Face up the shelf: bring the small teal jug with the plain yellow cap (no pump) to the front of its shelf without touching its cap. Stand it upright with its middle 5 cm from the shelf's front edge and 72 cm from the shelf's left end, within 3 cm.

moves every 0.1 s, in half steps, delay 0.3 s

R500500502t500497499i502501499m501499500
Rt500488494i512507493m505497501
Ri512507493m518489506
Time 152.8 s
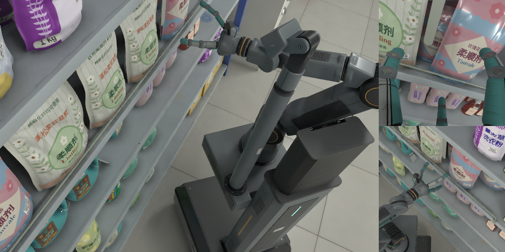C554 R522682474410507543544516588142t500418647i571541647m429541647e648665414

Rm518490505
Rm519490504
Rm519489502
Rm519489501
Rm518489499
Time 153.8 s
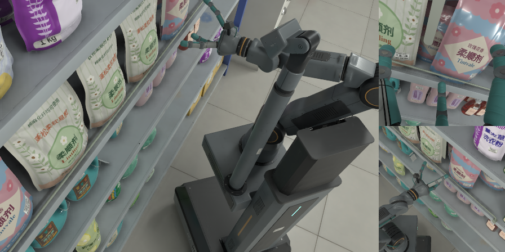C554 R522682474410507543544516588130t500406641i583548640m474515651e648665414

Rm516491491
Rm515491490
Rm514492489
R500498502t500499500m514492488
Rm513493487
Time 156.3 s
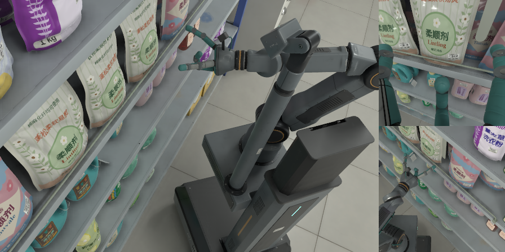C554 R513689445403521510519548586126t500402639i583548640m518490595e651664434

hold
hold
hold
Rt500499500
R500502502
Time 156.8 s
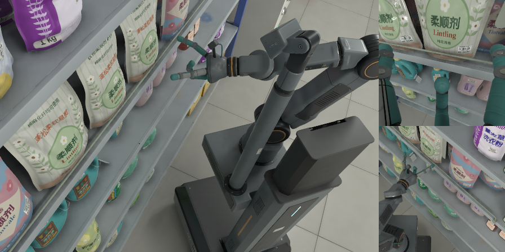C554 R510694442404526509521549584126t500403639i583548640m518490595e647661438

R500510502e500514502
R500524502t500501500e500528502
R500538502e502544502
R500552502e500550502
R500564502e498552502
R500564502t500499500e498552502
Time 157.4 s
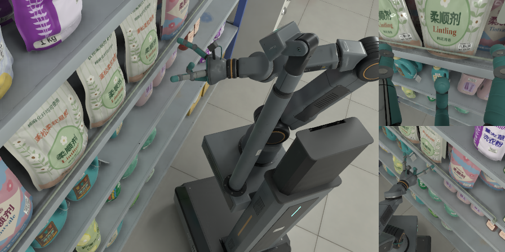C554 R510697442404526509521549584126t500403639i583548640m518490595e647665438

R500556502e498552502
R500552502e500552502
R500550502e500552502
R500552502t500501500e500552502
R500550502e500552502
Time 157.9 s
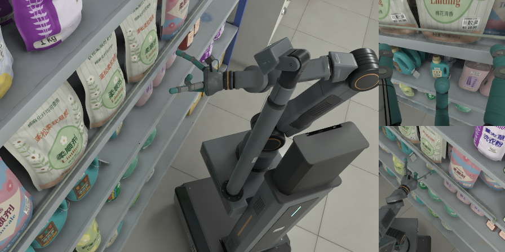C554 R510711442404526509521549584127t500402639i583548640m518490595e647677438

R500554502e500552502
R500552502e500552502
R500552502t500499500e500552502
R500548502e500552502
R500550502e500552502
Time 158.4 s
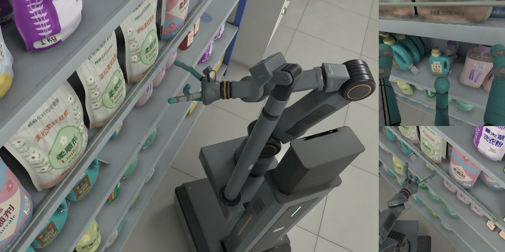C554 R510723442404526509521549584126t500403639i583548640m518490595e647688438

R500550502e500552502
R500544502t500501500e502552500
R500534502e504550500
R500518502
hold
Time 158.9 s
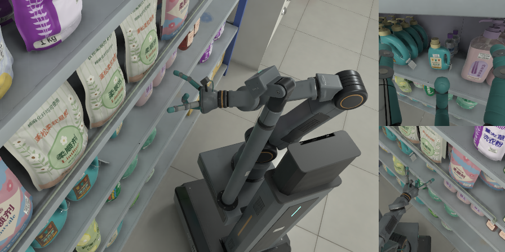C554 R510734442404526509521549584126t500402639i583548640m518490595e647700438

Rt500499500
hold
hold
R486514498498502496500t500501500
R470528496498502490500
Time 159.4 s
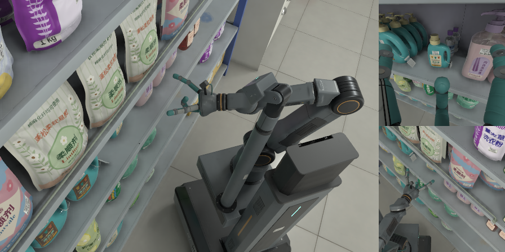C554 R510736442404526509521549584127t500402639i583548640m518490595e647704438

R448546492498504484500
R434556487498504482500
R424566483498506480500t500499500
R420572481498506478500
R424570483498506478500
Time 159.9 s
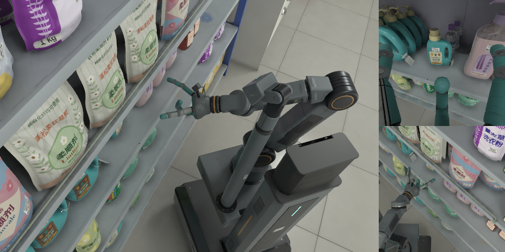C554 R502743440406534510527549583126t500403639i583548640m518490595e636699440

R430564487500508480500
R444552491500508486500t500501500
R460540496500506490500
R478522500
hold
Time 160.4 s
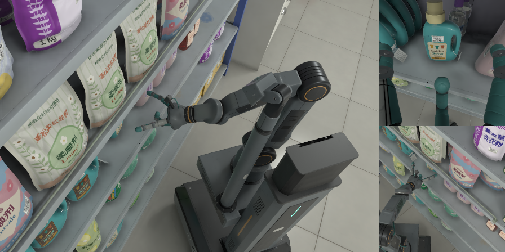C554 R486758437413548515538544581126t500402639i583548640m518490595e610692439

Rt500499500
hold
hold
hold
Rt500501500
hold
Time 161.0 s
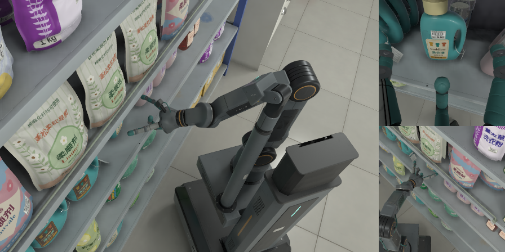C554 R483761437415550516540543581127t500402639i583548640m518490595e605692438

R502498500
hold
Rt500499500
R500498502500500498500
hold
Rt500501500
R492504502
R478514506
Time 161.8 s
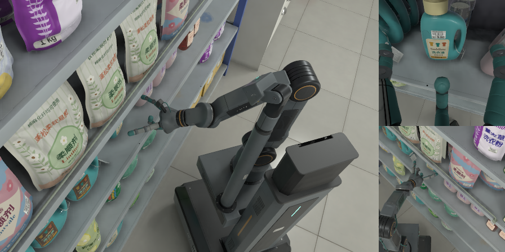C554 R483761437415550516540543581127t500402639i583548640m518490595e605692438

R458526510
R438534513498502500500t500499500
R426534515
R418530517
R422522517
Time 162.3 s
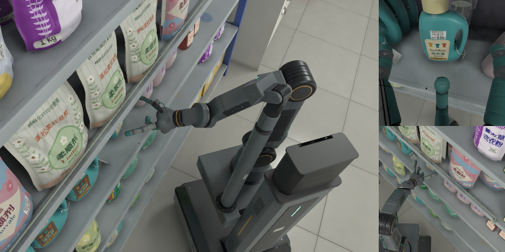C554 R479764438415550516541543581126t500403639i583548640m518490595e596692437

R432514515t500501500
R448506512
R462502508
R478500504
R490498504t500499500
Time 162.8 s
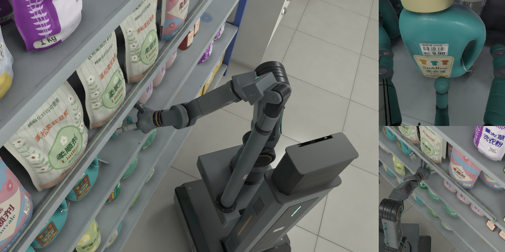C554 R462770441415551516542543580126t500403639i583548640m518490595e579694436

R498498502
Rm500499500
hold
Rt500501500
Rt500513506i488493507
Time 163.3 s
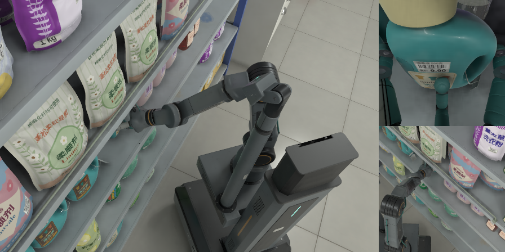C554 R457770442415550516541544580127t500402639i583548640m518490595e576695436

Rt500515507
Rt500529511i482490508
Rt500530509i482490507
Rt500528506i482490506m500501500
Rt500531504i482489505
Rt500528503i483486505
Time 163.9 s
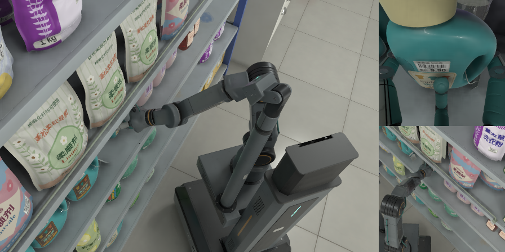C554 R457770442415550516541544580103t500424649i571541646m518489595e576695436

Rt500523502i484484505
Rt500519502i484482506
Rt500516501
Rm500499500
R500504500
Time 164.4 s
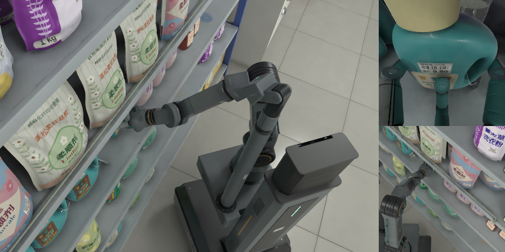C554 R457770442415550516541544580093t500438652i567545646m518490595e576694436

hold
hold
R500494500
R502484500
R504474498
R508468498
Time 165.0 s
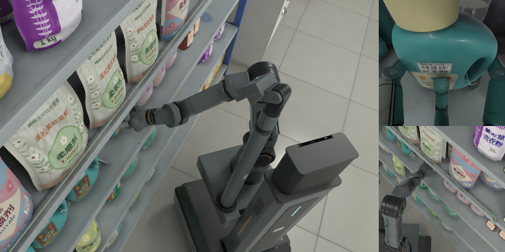C554 R458770442415550516541544580093t500437652i567544646m518489595e576694436

R508476498
R506484498
hold
hold
hold
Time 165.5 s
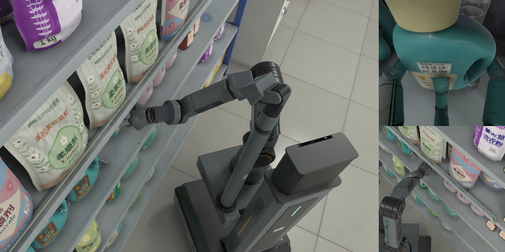C554 R458766441415551516541544580092t500437652i565544647m518489595e579694436

R514494494500506502500
R528494486500512502500
R546494474500520500500
R554494469500524500500
R560498465500526500500
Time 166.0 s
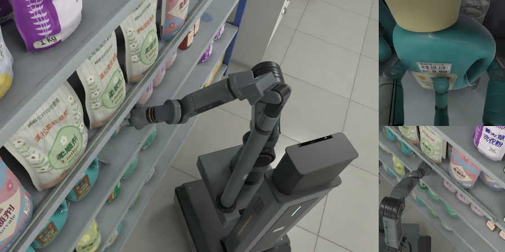C554 R459765441415550518543544579092t500437652i565544647m518489595e580694435

R560504467500526500500
R548510474500520500500m500501500
R532516484500514500500m500502501
R516518492m501502501
R508518498m501502502
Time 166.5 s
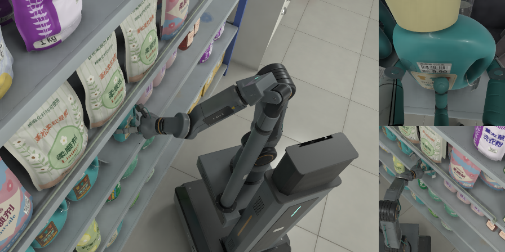C554 R471765434420550533556544570092t500437652i565544647m518489595e586693433

hold
R502502502m500500501
hold
hold
Rt500485496i511506496m498497499
